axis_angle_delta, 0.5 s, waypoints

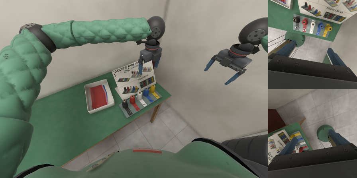R 443 -515 412, 0 0 -100, -95 -30 0, 110. L 563 -167 402, 0 0 -100, 43 -90 0, 110. Base. Head -8 50. Camera 137 -18 745, 63 -9 -77, -14 -99 0

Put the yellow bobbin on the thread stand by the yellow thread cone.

done
